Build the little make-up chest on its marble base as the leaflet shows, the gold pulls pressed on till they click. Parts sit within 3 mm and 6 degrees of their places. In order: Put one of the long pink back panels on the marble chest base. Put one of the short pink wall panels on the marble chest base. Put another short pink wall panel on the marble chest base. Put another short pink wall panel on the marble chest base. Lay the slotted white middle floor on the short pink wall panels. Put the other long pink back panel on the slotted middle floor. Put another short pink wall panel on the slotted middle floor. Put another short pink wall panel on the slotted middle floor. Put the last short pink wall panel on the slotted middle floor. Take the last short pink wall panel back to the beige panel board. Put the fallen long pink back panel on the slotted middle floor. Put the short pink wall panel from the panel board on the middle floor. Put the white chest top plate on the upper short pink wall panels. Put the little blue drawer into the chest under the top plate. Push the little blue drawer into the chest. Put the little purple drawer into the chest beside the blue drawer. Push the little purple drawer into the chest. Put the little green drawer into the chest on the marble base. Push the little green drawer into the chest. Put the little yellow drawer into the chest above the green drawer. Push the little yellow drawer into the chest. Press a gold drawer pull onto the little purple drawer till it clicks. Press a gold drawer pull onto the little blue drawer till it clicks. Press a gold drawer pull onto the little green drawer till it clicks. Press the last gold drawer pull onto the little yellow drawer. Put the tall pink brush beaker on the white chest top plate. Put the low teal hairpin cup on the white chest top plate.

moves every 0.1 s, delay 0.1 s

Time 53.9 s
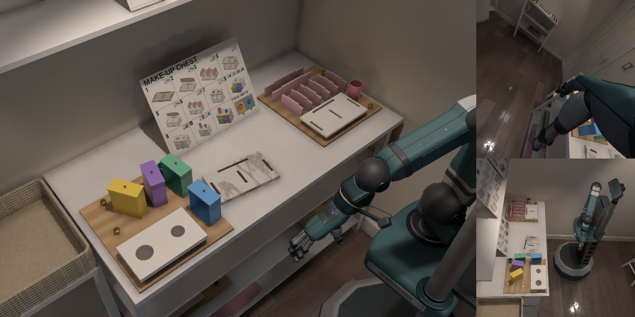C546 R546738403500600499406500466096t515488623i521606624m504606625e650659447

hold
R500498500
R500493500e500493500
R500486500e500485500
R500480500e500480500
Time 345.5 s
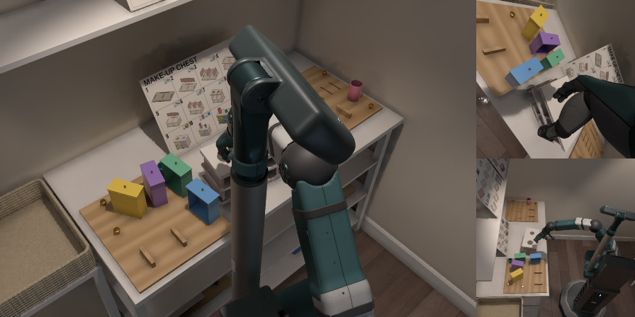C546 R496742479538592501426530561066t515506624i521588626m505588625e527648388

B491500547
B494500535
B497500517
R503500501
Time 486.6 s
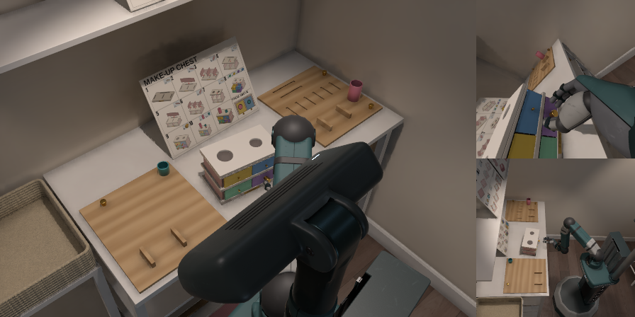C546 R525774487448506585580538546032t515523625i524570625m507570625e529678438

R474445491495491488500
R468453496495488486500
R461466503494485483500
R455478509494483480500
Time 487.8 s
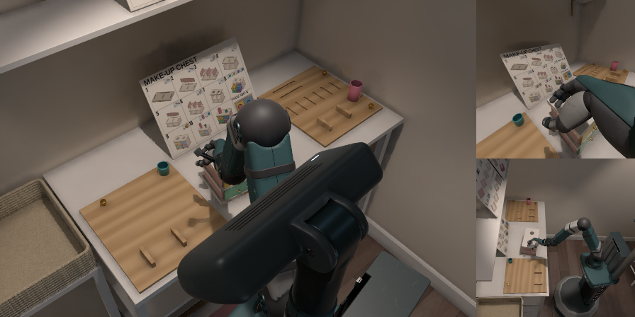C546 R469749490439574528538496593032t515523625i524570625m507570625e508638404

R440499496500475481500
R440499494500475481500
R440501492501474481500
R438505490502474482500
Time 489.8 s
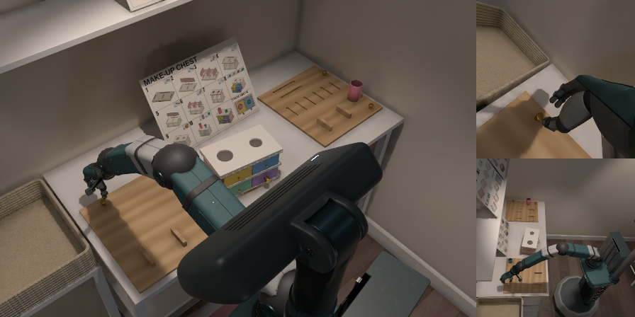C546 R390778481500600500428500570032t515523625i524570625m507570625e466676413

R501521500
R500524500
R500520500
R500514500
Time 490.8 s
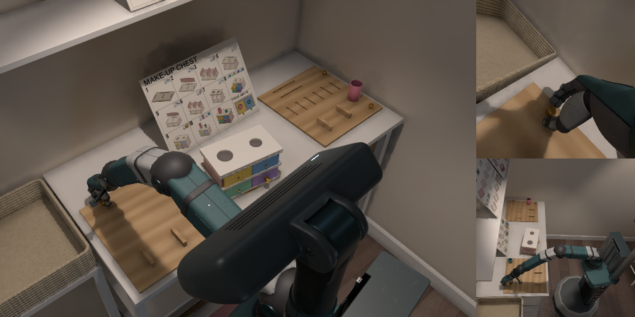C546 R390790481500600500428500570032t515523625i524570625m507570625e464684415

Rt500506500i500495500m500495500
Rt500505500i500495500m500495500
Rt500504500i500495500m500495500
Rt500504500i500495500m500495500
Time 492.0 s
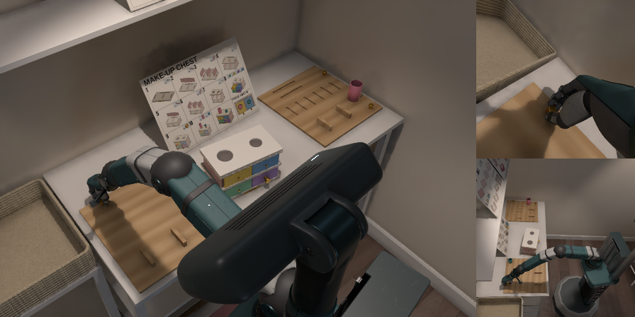C546 R390790481500600500428500570011t515534624i524561625m506560625e464684415

hold
hold
R500493500
R500485500
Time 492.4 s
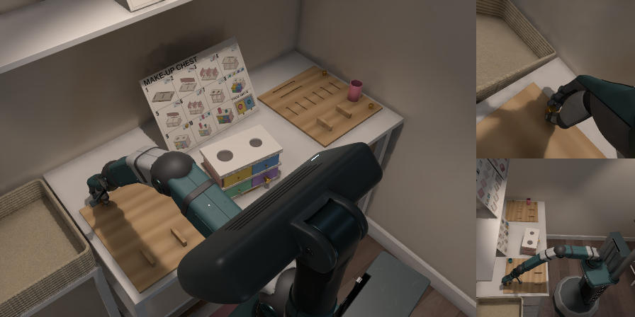C546 R390790481500600500428500570011t515534624i524560626m506560625e464684415

R501476500
R504470501500502501500
R515469503499506503500
R527470505498510505500
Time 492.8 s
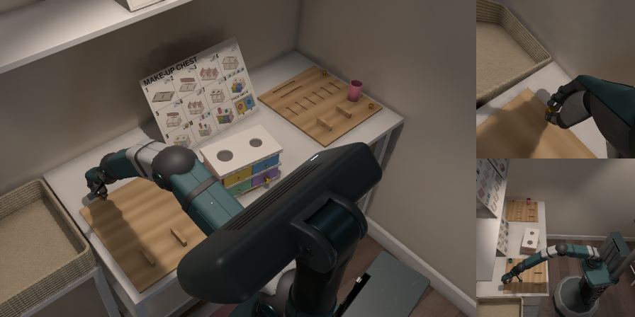C546 R391781481499600500429499570011t515534624i524560626m506560625e466677414

R540468507498514507500
R550466507497518510500
R554465506497520511500
R556466505497520511500
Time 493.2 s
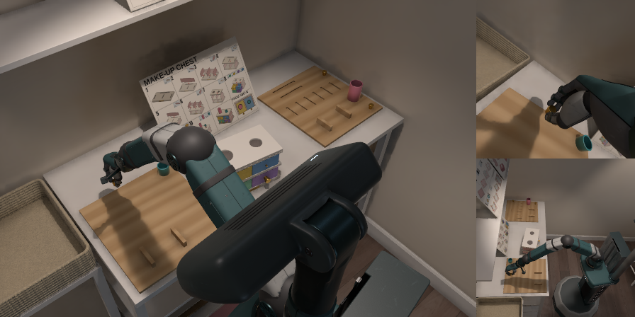C546 R407766484487599498446494584011t515534624i524560626m506560625e477660411

R557469504497521512500
R557472504497522514500
R559477505498523515500
R559482505498524516500
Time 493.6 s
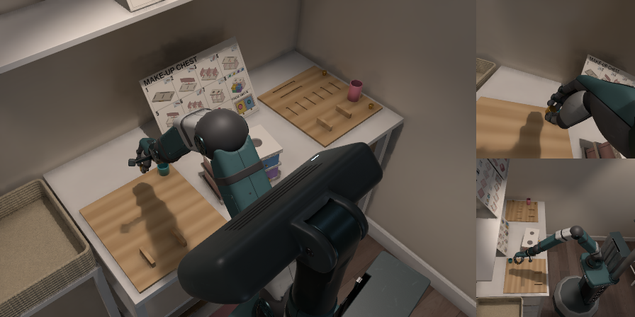C546 R430752485467595502477490597011t515534624i524560626m506560625e492645405

R559487505498524517500
R559492504499524517500
R558496503499524518500
R558498502500524519500
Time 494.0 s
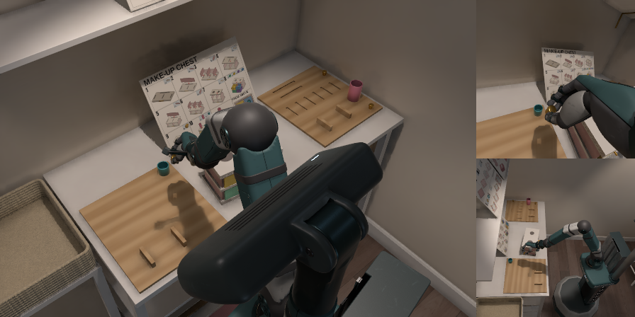C546 R455745487447583516516491598011t515534624i524560626m506560625e504637400

R557499500501524520500
R556501498502523520500
R555502496503522520500
R554505495503522520500t503515495
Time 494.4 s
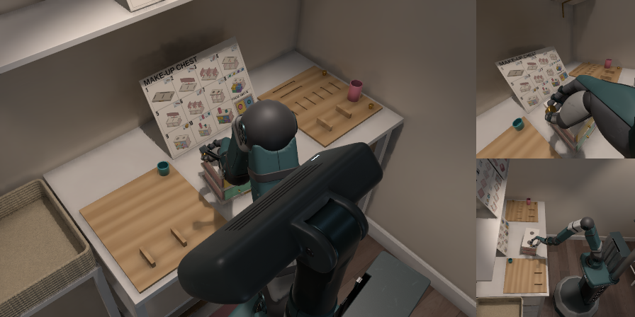C546 R478744487434565538550501586011t515534624i524560626m506560625e511635400

R552511495504521521500
R550517496505520521500
R547524499505519520500
R545531501506518520500i498491496
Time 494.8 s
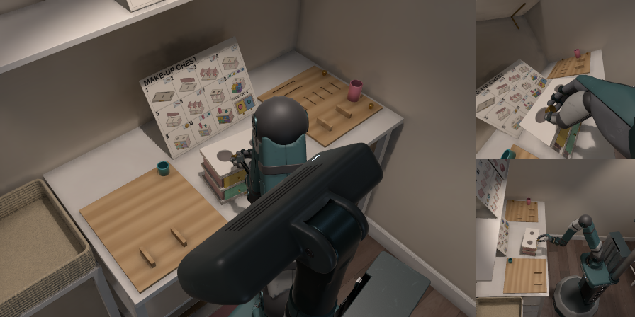C546 R500747486433540563572516567011t516534624i524560626m506560625e517640408

R543536502507517519500
R540539503507515518500
R535536503506513515500
R529531503505510513500
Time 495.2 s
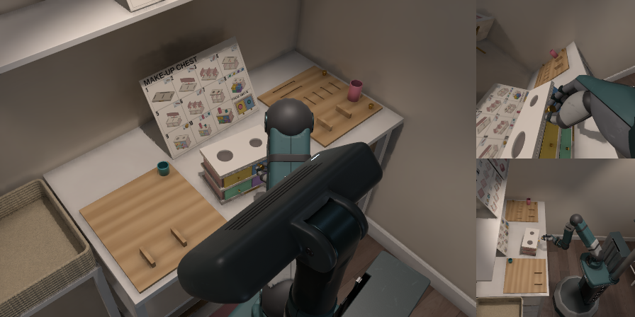C546 R518761487443515581580533550011t516534624i524560625m506560625e524658427

R520525506504507510500
R510518511503504507500
R502511512502501504500
R498505510
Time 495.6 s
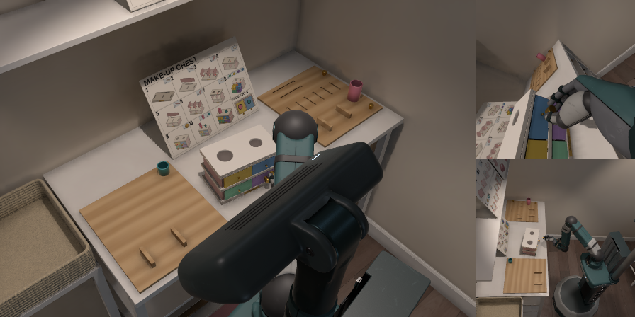C546 R527771491451501587579543544011t516534624i524560625m506560625e529673436

R498502506
hold
hold
hold
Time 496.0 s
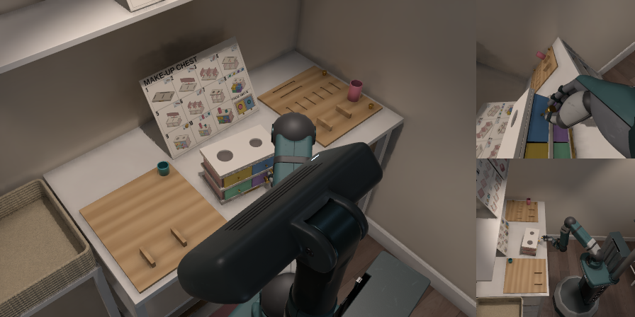C546 R526773494450500587578543545011t516534624i524560625m506560625e528675437

R498499504499500501500
R495498508499499502500
R495499509499499502500
R496500507
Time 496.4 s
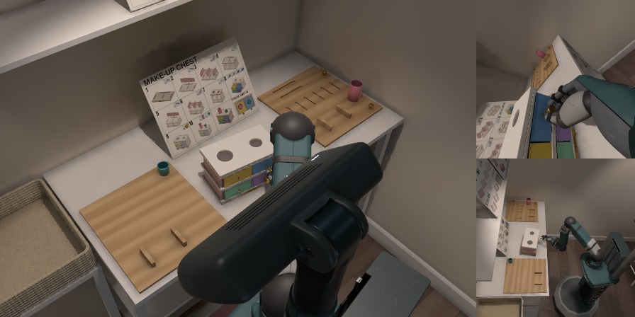C546 R525772496450500586577545545011t516534624i524560625m506560625e528674436

R497500506t501515495i498491497
R497499505500499500500
hold
R499500501
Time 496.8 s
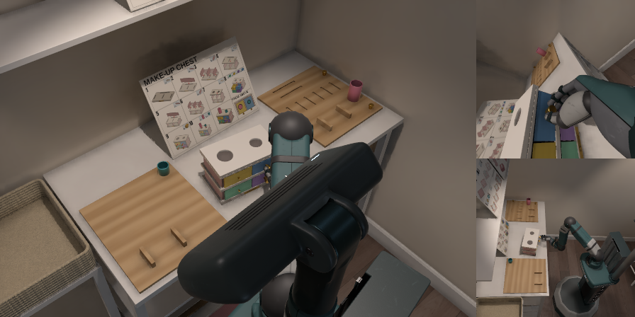C546 R523772498449500586576546546011t516534624i524560625m506560625e527674436

hold
hold
hold
R500500501
R499500502
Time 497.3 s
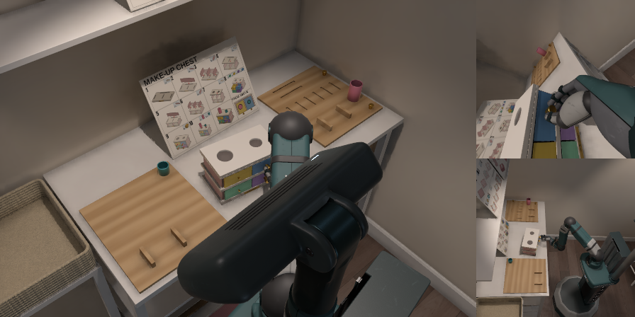C546 R523772498449500586576546546011t516534624i524560625m506560625e526674436

R498500503
R498500503
R498500503
R498499503500500500500
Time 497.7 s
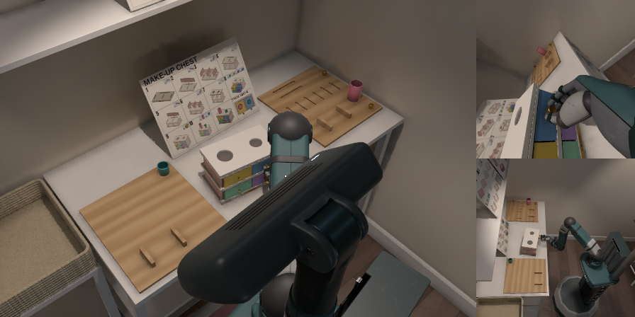C546 R523772499448500586576546546011t516534624i524560625m506560625e526674436

R498499504
hold
hold
hold
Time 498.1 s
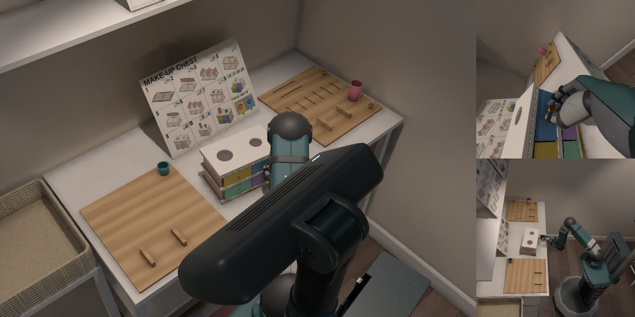C546 R522772500448500585576546546011t516534624i524560625m506560625e526674436

R501500499
R503500495
R503499494500501500500
R503499495
R502500497
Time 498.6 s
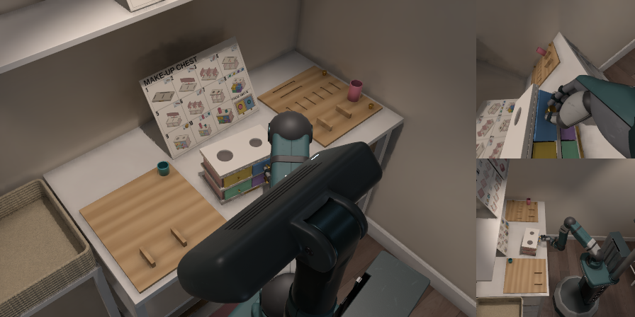C546 R523772498449500586576546546011t516534624i524560625m506560625e526673436

hold
hold
hold
R499500502
R498500504
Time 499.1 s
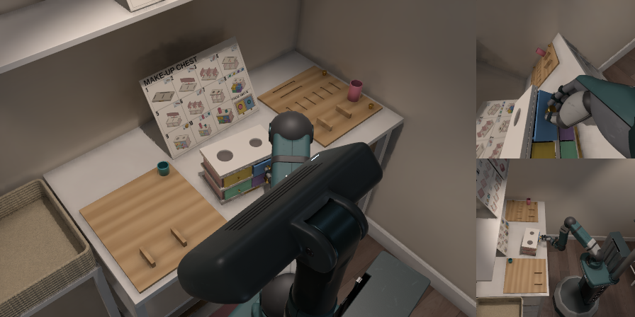C546 R524772497449500586576546545011t516534624i524560625m506560625e527673436

R497500505
R498500504500499500500
R499500502
hold
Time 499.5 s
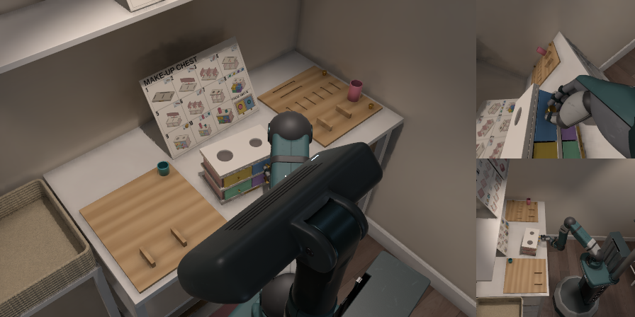C546 R523772499448500586576546546011t516534624i524560625m506560625e526674436

hold
Rt501511497i498493498m500495499
Rt500504499i499498499m500498499
Rt500499500i500501500m500501500
Rt500497500i501503500m500503500
Rt500495500i500505500m500505500
Rt500493500i500508500m500508500
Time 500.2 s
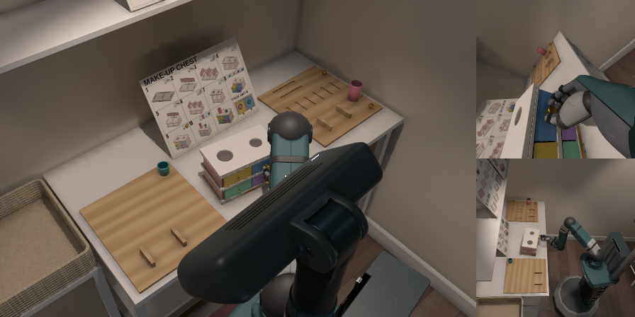C546 R523772499448500586576546546016t515531624i524562625m507562625e526674436

Ri500505500m500507500
Rt500497500m500503500
hold
hold
R504500494500501500500t500498500i499502500m500501500
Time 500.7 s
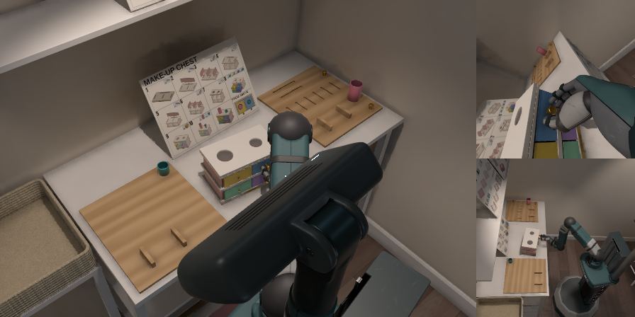C546 R523772499448500586576546546028t515525624i524568625m507569625e526674436

R509499487500502500500
R513498483500503499500
R517496483499503497500m500501500
R523491493497503493500
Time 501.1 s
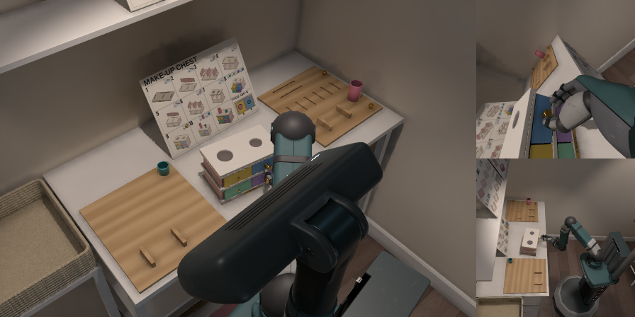C546 R526772495451500587577546544031t515524624i523570625m507570625e528673436

R529485505495503489500
R536480511493503486500
R542477514492503484500
R546475514491503483500
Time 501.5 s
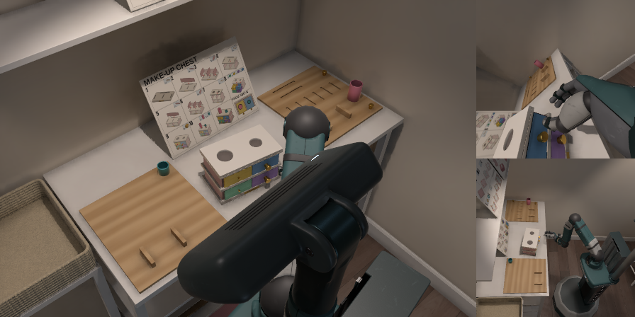C546 R539766495456514589586536537032t515523624i523570625m507570625e535664430

R549474513490502483500
R550474510489502484500
R551475508488501484500
R552475507488500484500
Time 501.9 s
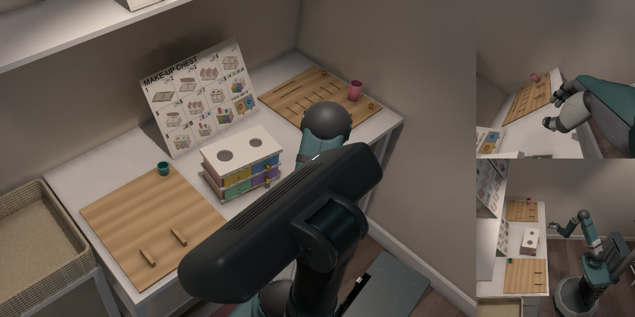C546 R560756501465537586594518530032t515523624i523570625m507570625e542651418

R552475505488500486500
R551476503488500487500
R548478501489499488500
R541482499490499490500
